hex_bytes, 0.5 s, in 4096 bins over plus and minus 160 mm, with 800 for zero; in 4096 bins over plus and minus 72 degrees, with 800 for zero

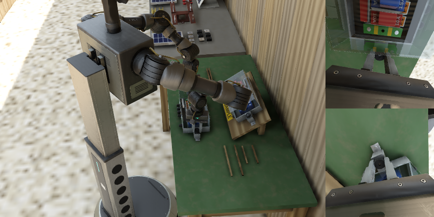R 115 1281 1326, 0 100 1, -99 0 13, 25. L 101 1281 1652, 0 100 0, -100 0 7, 25. Base. Camera 1329, -3 65 76, 100 5 0

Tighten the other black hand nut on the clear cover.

8068068018007FF804A39800800800800800804A3E800800800
